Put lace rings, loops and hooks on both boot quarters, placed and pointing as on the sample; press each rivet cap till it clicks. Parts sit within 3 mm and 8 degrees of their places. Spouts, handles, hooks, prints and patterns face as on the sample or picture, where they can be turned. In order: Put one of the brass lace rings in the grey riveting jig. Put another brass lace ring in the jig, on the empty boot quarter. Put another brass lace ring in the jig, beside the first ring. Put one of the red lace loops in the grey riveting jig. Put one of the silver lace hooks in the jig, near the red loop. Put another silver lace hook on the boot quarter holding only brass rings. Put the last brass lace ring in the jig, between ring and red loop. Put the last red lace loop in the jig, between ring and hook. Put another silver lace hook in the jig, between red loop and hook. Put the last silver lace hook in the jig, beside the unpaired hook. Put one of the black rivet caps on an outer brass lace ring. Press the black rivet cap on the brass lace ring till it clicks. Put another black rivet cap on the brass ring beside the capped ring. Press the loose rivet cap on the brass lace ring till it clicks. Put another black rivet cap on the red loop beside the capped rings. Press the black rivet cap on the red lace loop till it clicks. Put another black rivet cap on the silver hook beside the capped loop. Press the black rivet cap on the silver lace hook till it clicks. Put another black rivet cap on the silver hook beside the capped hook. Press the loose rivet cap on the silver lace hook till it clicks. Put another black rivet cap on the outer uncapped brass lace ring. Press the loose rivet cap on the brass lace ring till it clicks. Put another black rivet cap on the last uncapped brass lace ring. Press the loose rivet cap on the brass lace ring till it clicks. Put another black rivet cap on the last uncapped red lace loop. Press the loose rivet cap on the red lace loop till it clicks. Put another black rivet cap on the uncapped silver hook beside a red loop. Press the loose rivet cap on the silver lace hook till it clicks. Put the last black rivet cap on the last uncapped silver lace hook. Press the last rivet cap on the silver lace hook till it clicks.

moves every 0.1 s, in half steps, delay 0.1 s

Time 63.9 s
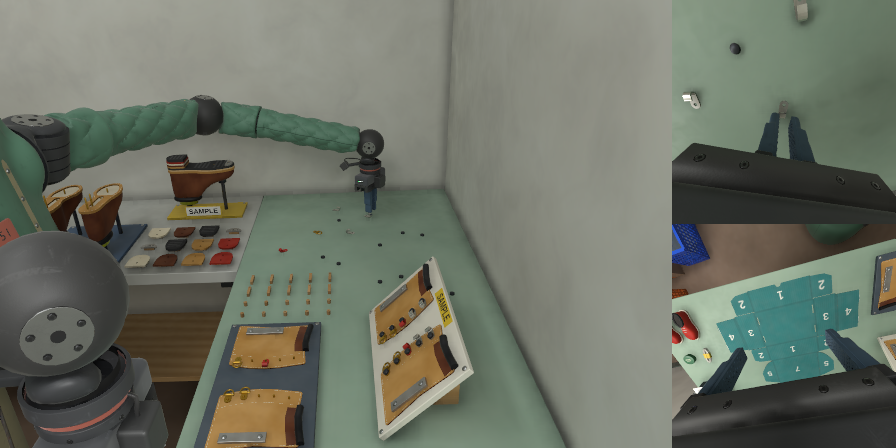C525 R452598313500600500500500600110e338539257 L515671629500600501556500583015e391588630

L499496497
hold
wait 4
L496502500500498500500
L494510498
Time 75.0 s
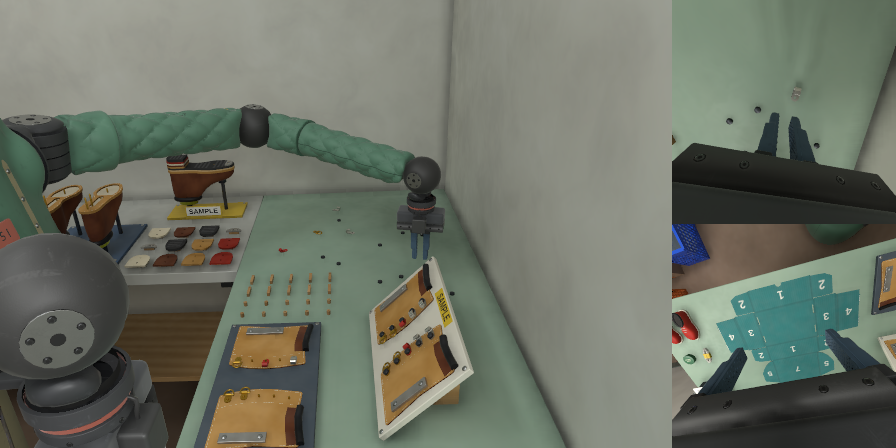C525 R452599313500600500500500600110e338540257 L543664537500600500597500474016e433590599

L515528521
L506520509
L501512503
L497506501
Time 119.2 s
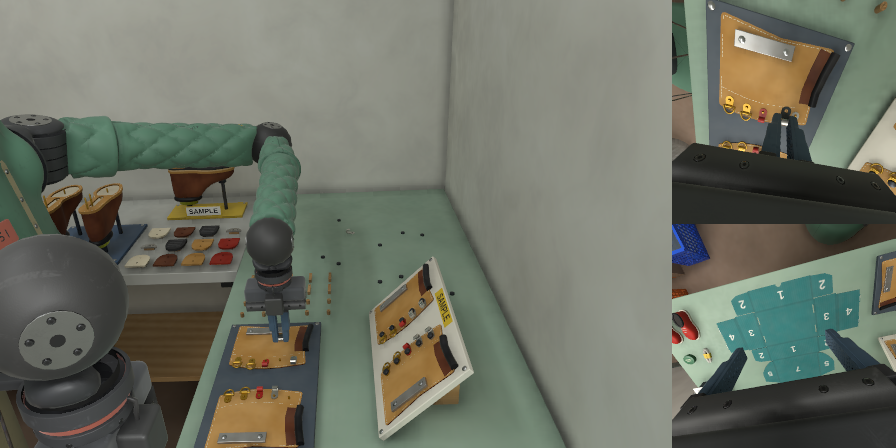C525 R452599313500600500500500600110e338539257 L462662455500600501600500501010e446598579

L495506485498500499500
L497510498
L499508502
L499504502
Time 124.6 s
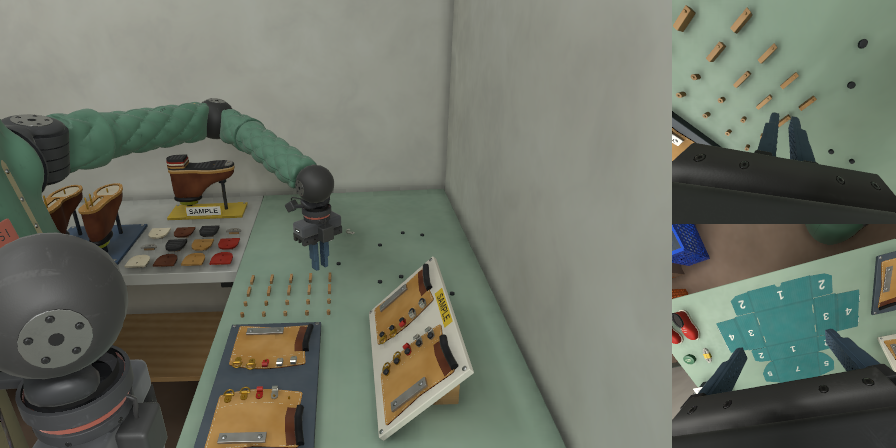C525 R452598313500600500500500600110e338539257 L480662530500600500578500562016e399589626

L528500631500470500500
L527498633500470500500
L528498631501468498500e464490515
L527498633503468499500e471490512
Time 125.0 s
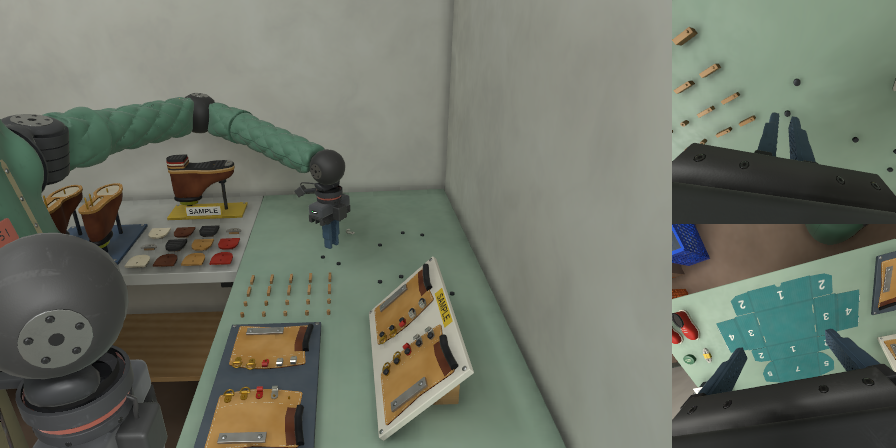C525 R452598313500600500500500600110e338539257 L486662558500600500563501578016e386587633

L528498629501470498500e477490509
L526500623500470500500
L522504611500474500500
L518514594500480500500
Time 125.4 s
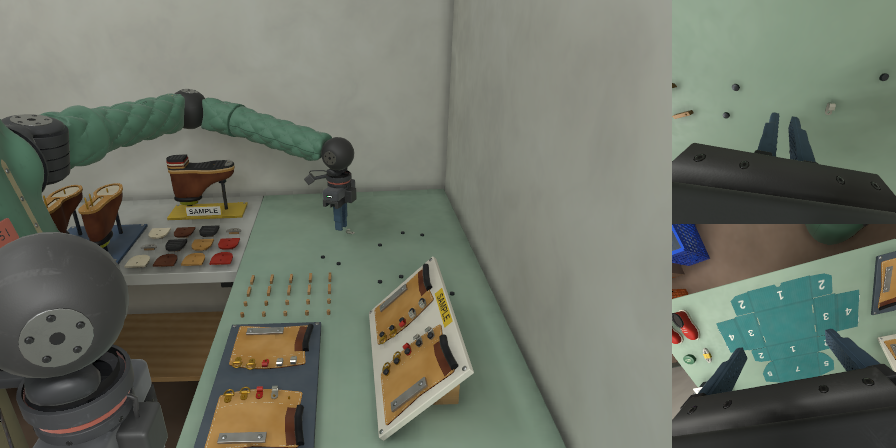C525 R452598313500600500500500600110e338539257 L493662584500600500544500590016e379585636

L514520571501488498500
L511526547503494499500
L505526527
L501522510
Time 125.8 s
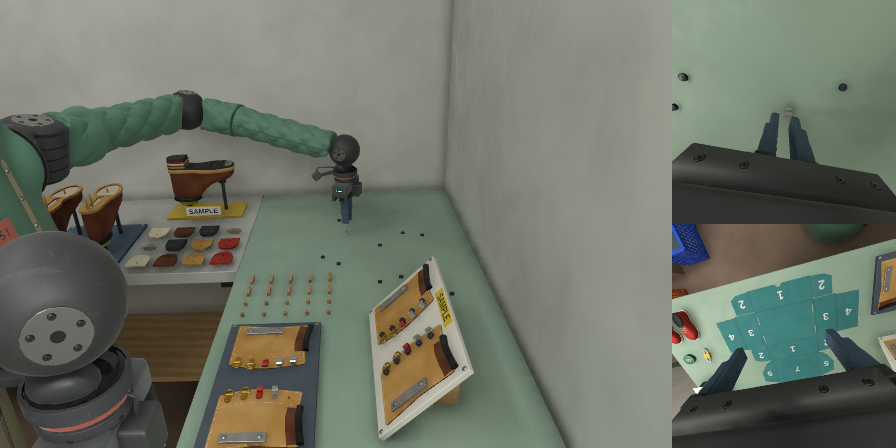C525 R452598313500600500500500600110e338539257 L496667600500600500534500594016e378586636

L499512502
L498506499
hold
hold
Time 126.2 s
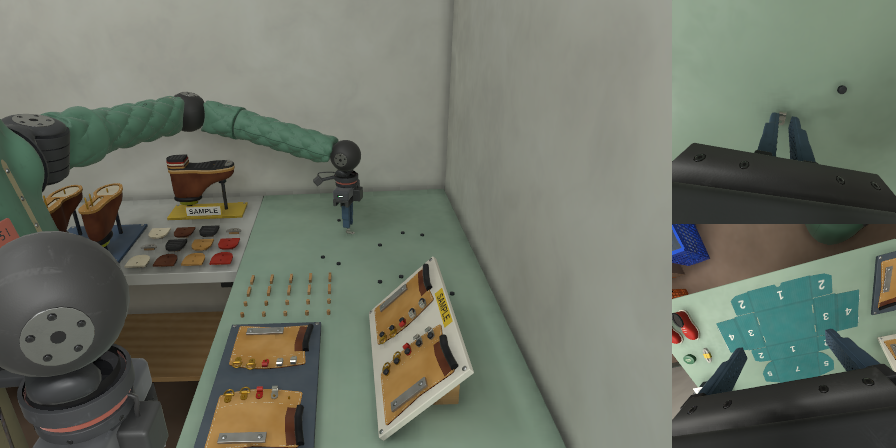C525 R452598313500600500500500600110e338539257 L497671602500600501534500594016e378587636

hold
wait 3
L498496496
hold
hold
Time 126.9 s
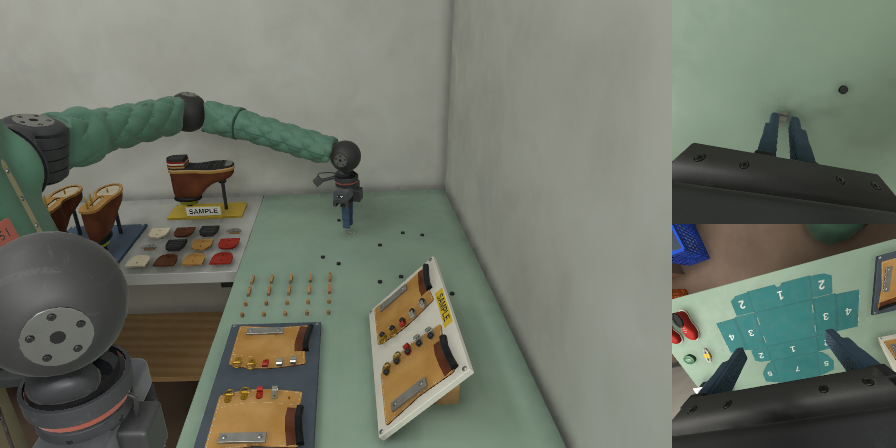C525 R452598313500600500500500600110e338539257 L497671601500600501534500594016e378587636

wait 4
L498504499
L497512501500498500500
L497516501
L497514501
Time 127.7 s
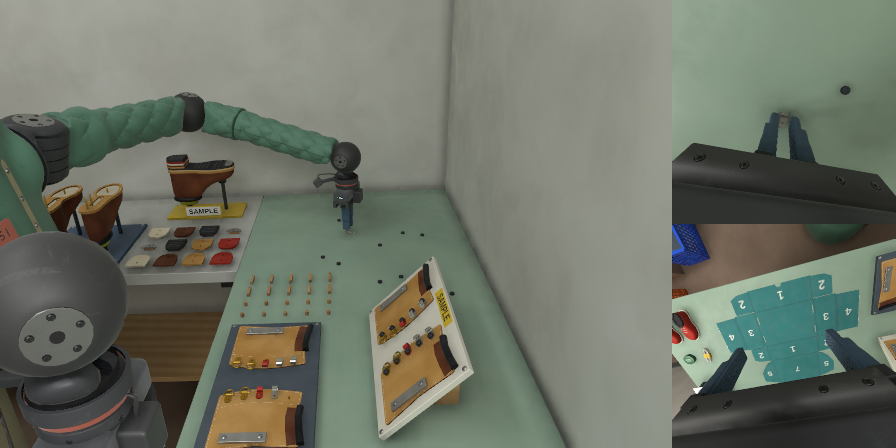C525 R452598313500600500500500600110e338539257 L497672601500600501533500594016e378587636

L498510499
L500506500
hold
L497498501
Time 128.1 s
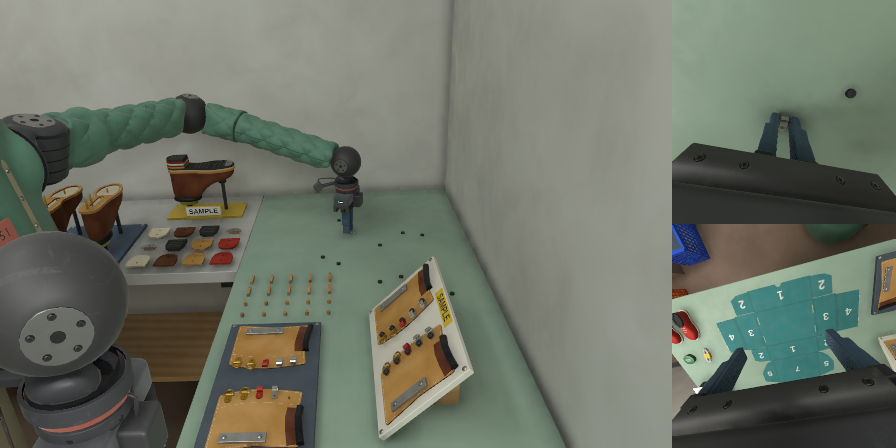C525 R452598313500600500500500600110e338539257 L497675601499600501533500594016e379588636

hold
hold
L498496499498500499485
hold
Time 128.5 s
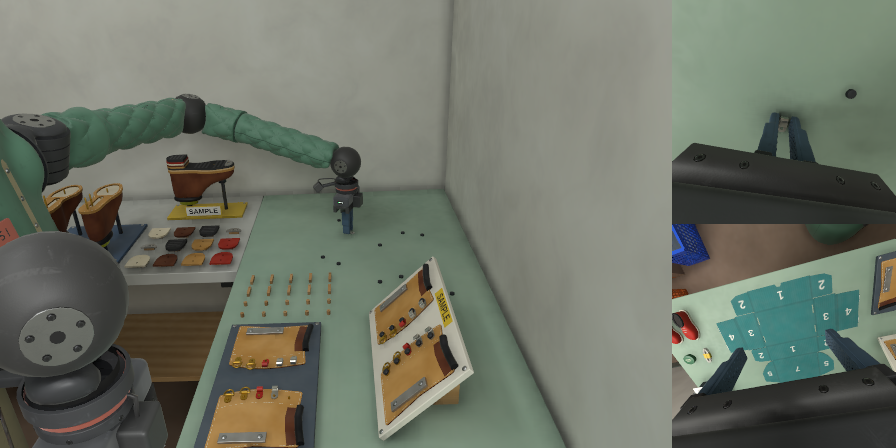C525 R452598313500600500500500600110e338539257 L496675601499600501533500594016e379588636

hold
hold
L499496502
L498482499
L498466496e508488498
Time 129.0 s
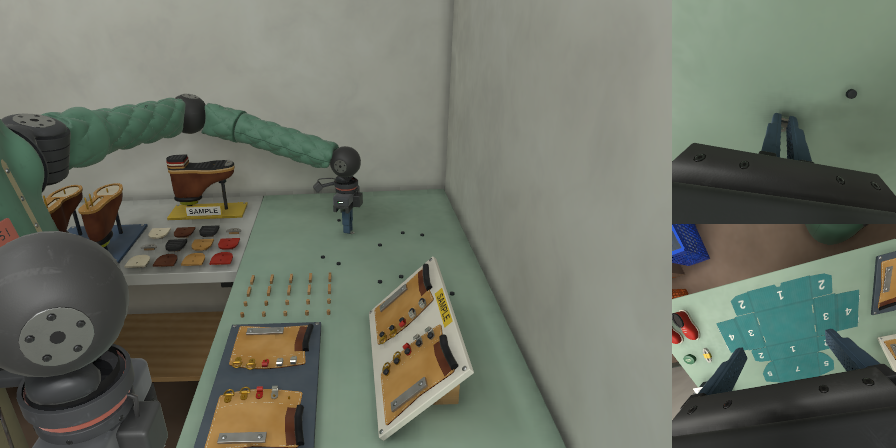C525 R452598313500600500500500600110e338539257 L497675601500600500533500594010e379588636

L495450478500504500500
L492446457500510500500
L488452426502516501500
L482464401502520501500
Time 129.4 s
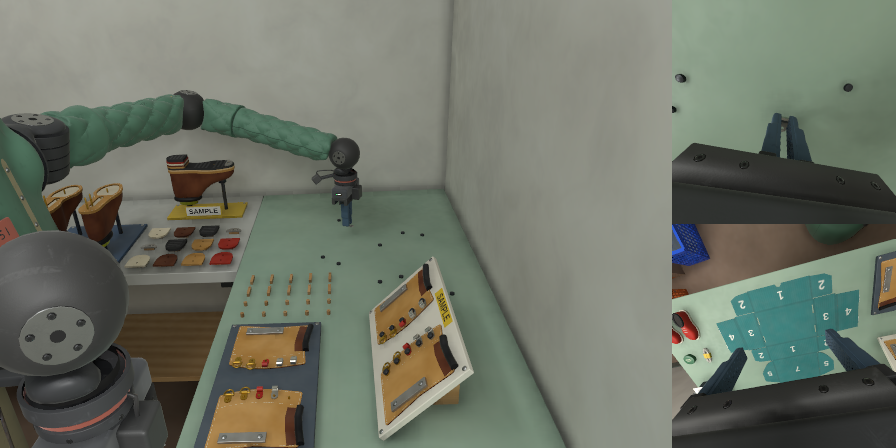C525 R452598313500600500500500600110e338539257 L496667597500600500536500593010e378585636

L480478378500526500500
L478490370498528499500e544504483
L476498362497530501500
L478498366500528500500
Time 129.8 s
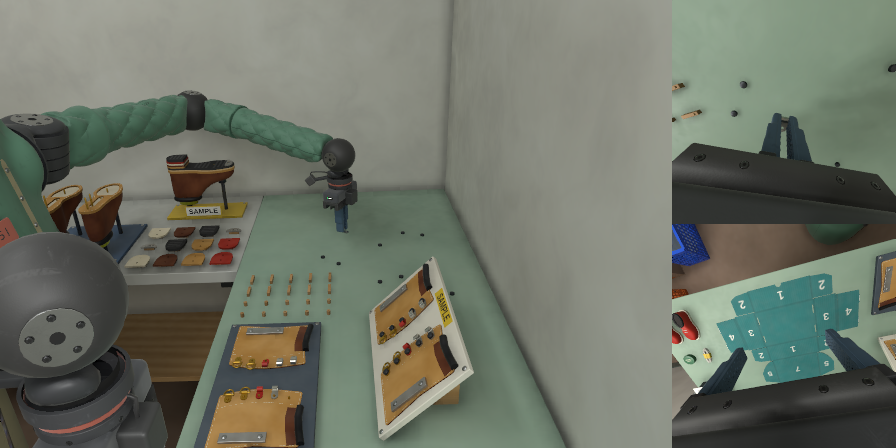C525 R452598313500600500500500600110e338539257 L492662573500600501552499586010e383586634

L476500362500530500500
L477498365500528500500e569516466
L475498364499528502500e574512462
L477496365499530502500e581512454
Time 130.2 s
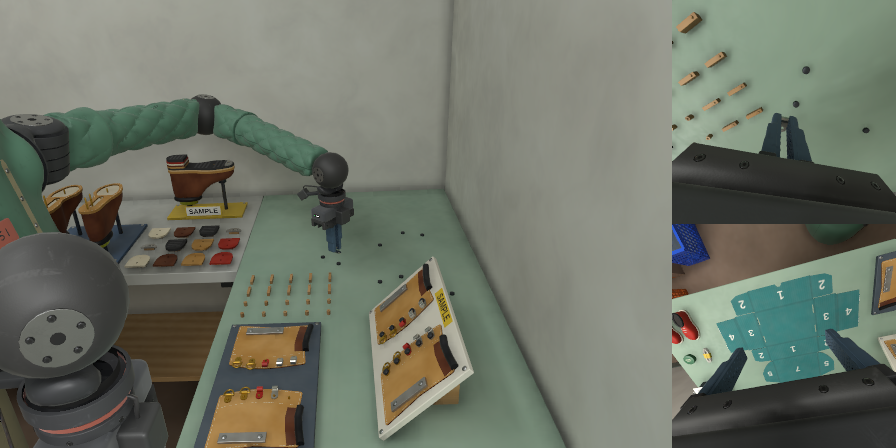C525 R452598313500600500500500600110e338539257 L487662545500600501568499573010e394588629

L477498365498530499500e583518448
L478498363498530499500e587518441
L477498365500530500500
L478496363499530502500
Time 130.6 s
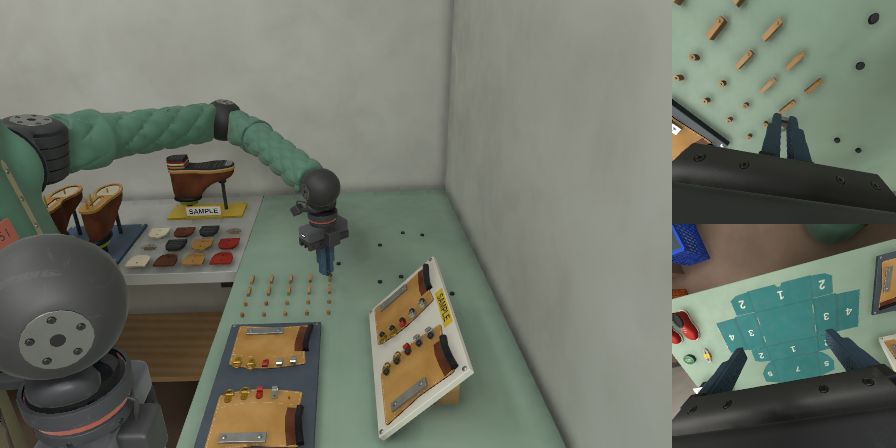C525 R452599313500600500500500600110e338539257 L482662517500600501582499557010e410591619

L477498365499528502500
L477498365498528499500e589518415
L475498364498530499500e589514407
L477496365498530499500e586514401
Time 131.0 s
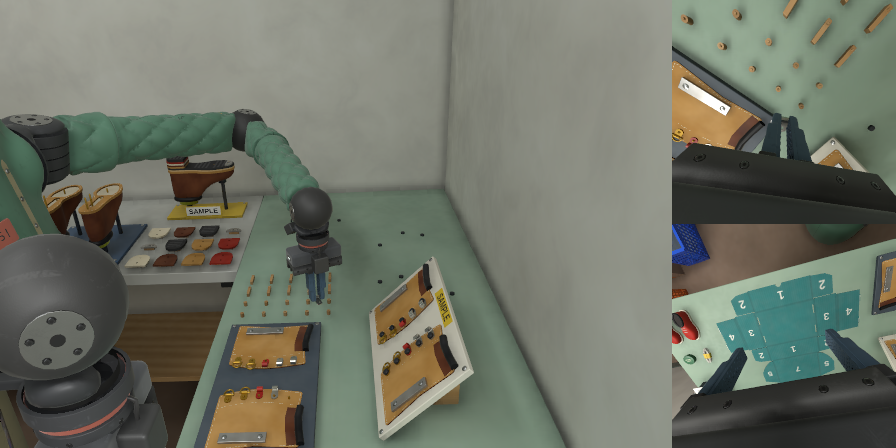C525 R452599313500600500500500600110e338539257 L478662489500600501592500539010e428595604

L476496366500528500500e583516394
L476498369500528500500e578518388
L477498372500528500500e572518387
L481498384498526499500e560512394
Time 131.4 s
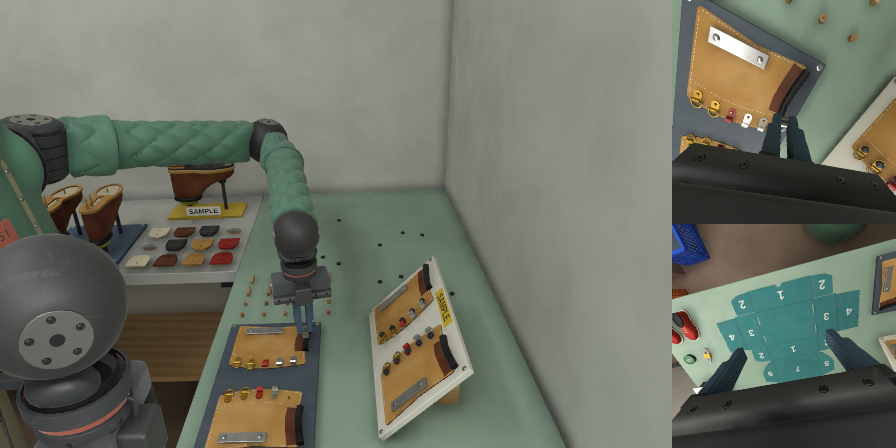C525 R452599313500600500500500600110e338539257 L473662460500600501598500518010e445597582

L482496397498522499500e551508400
L485496412498518499500e540508414
L486496432
L489498450499504502500
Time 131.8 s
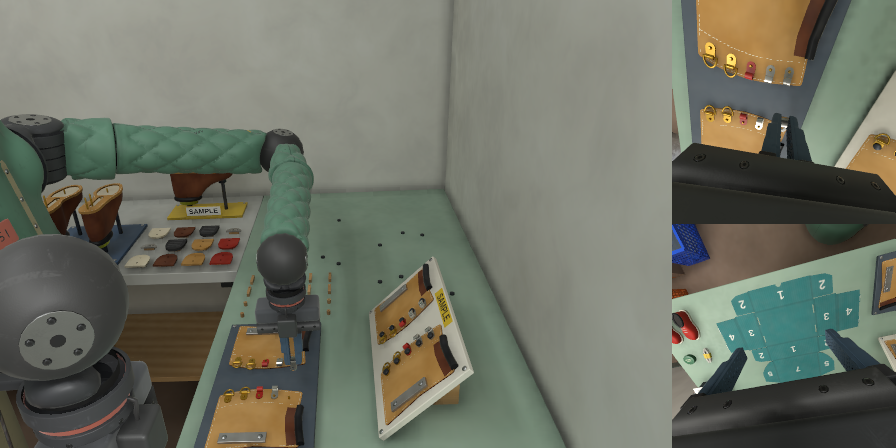C525 R452599313500600500500500600110e338539257 L469662438500600501600500502010e455598563

L494504472
L496510491
L499510502498500499500
L498504503
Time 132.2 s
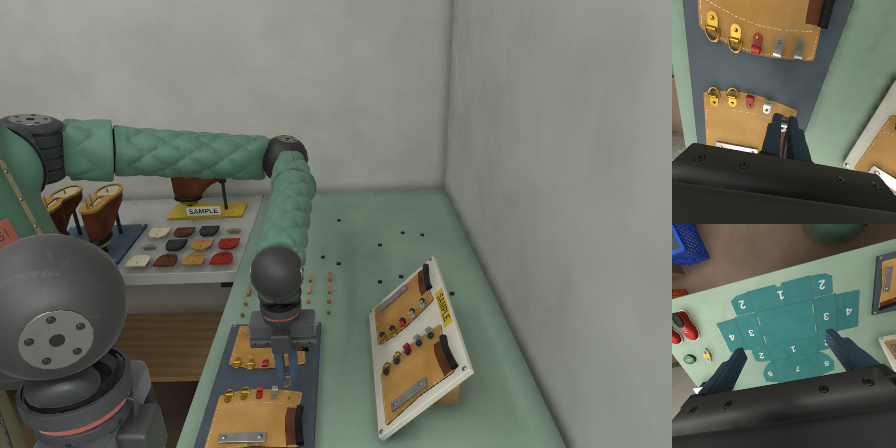C525 R452599313500600500500500600110e338539257 L468663430500600501600500500010e457600556

hold
hold
L499498502
hold
hold
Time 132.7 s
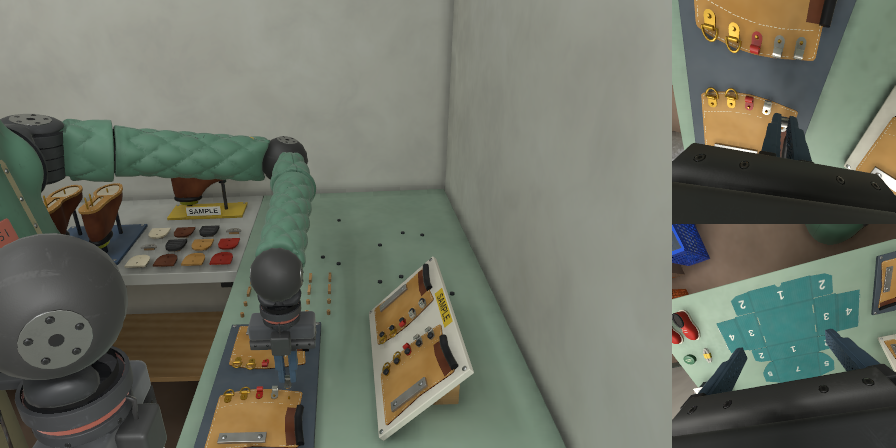C525 R452599313500600500500500600110e338539257 L468664430500600500600500500010e457601556

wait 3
L498498503
hold
hold
L496496502
hold
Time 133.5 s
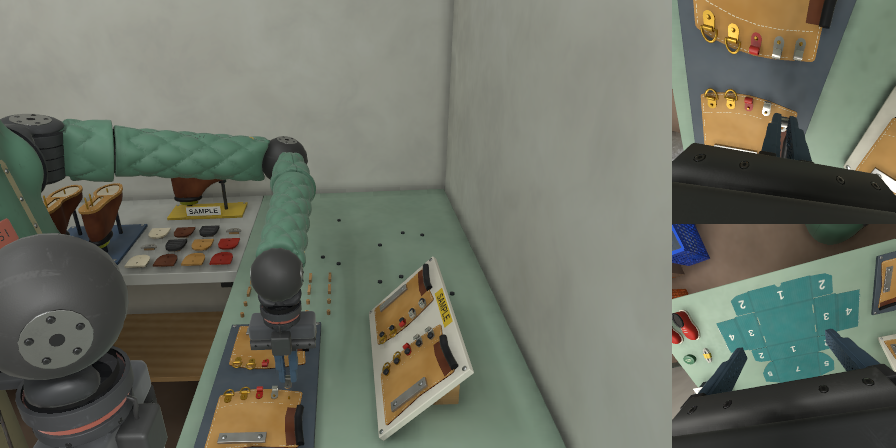C525 R452599313500600500500500600110e338539257 L468664431500600500600500500010e457601556

hold
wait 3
L499508502
L499518502
L497524501500498500500
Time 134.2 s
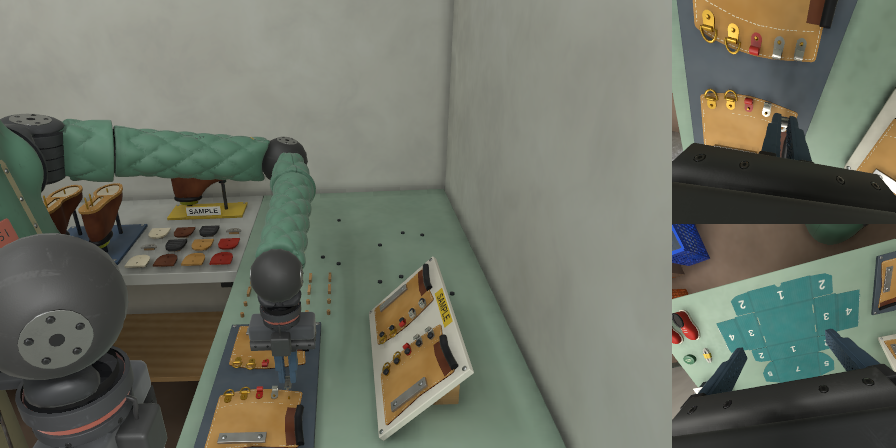C525 R452599313500600500500500600110e338539257 L468666431500600500600500500010e457601556

L497520501
L499516502
L499512502
L499508502
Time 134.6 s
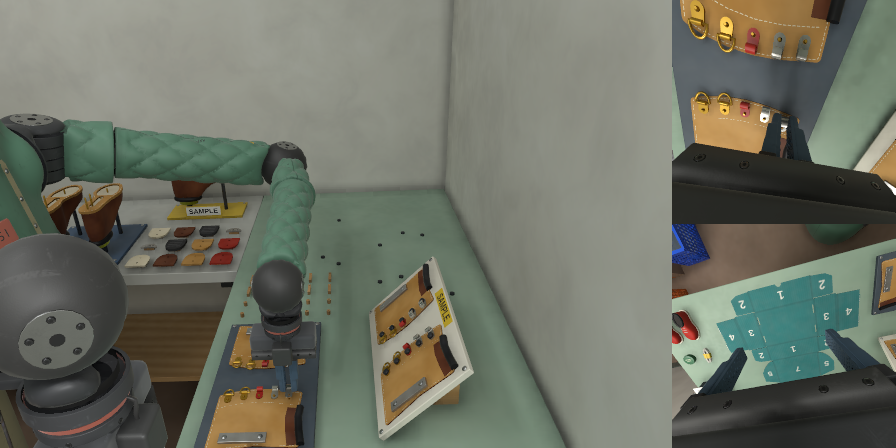C525 R452599313500600500500500600110e338539257 L468670431500600500600500501010e456604556

L499506502
hold
hold
hold
L496498502500500500510
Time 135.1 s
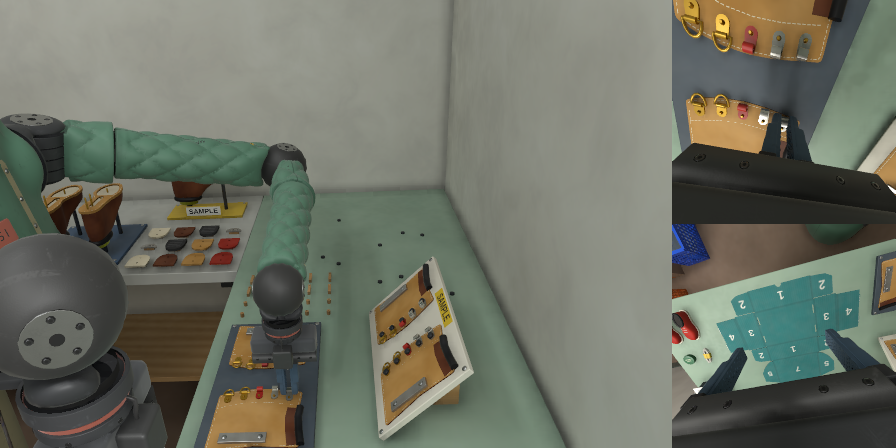C525 R452599313500600500500500600110e338539257 L468672431500600500600500501010e456605556

L496498502500500500507
hold
L499496502
L499488502
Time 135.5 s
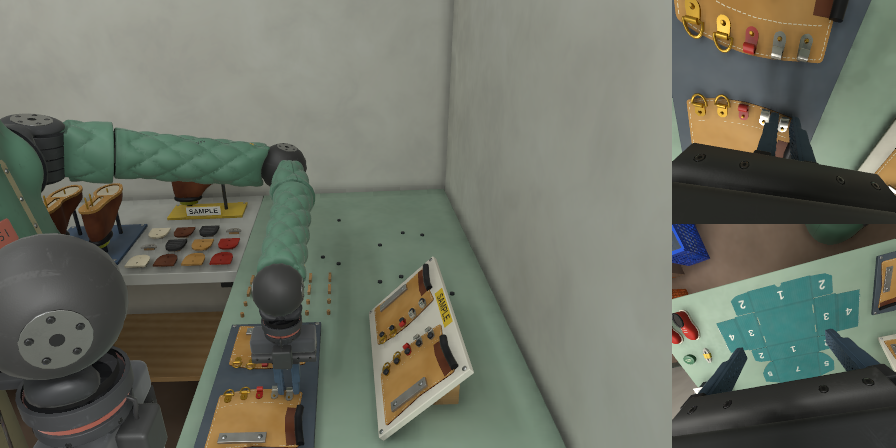C525 R452599313500600500500500600110e338539257 L468672431500600500600500501017e456605556

L499476502
L505466510
L515460528501496498500e499474521
L529462551500494500500e491472537
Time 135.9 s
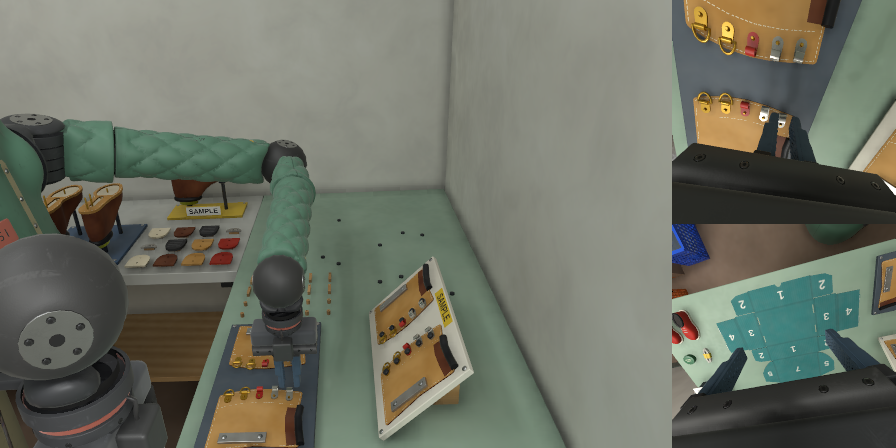C525 R452599313500600500500500600110e338539257 L469667432500600500600500501017e456603557

L541472573500492500500
L554482591500488500500
L560492600500488500500
L564494604500486500500
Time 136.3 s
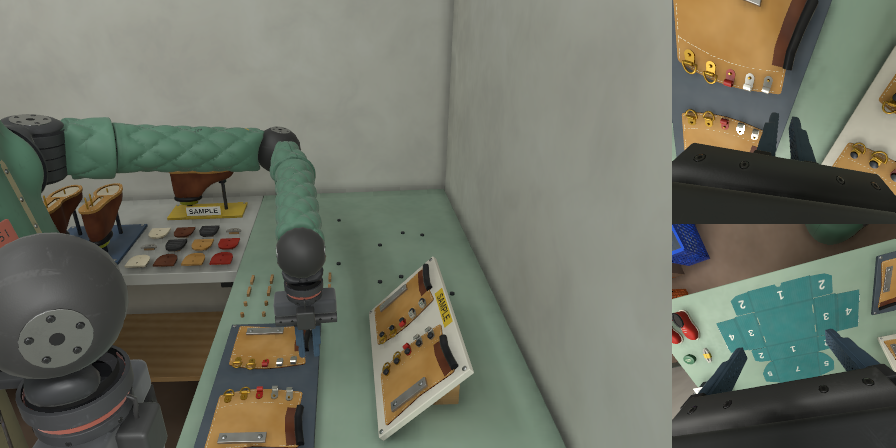C525 R452598313500600500500500600110e338539257 L478662448500600500600500508017e452598569

L566492608500486500500e464486565
L561480602500488500500e468480555
L559464601501488498500e469472553
L559454601501488498500
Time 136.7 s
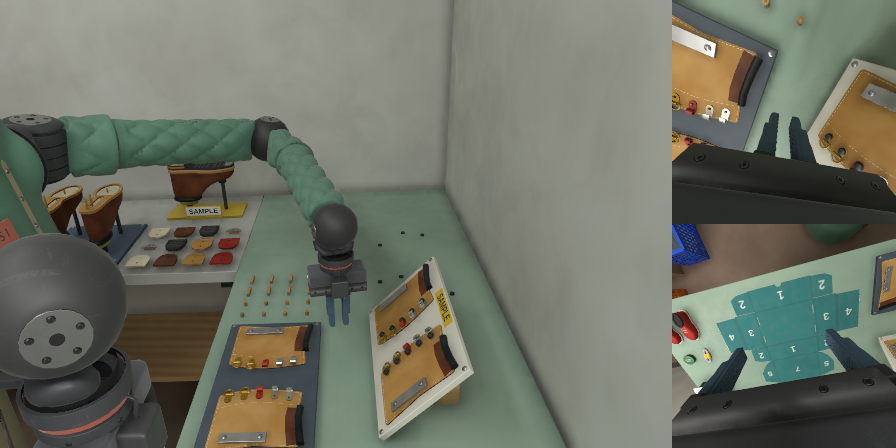C525 R452598313500600500500500600110e338539257 L492660469500600500598500518017e444595583

L560456600500488500500
L562464603500486500500
L563480606500486500500
L558502598500488500500e481494523
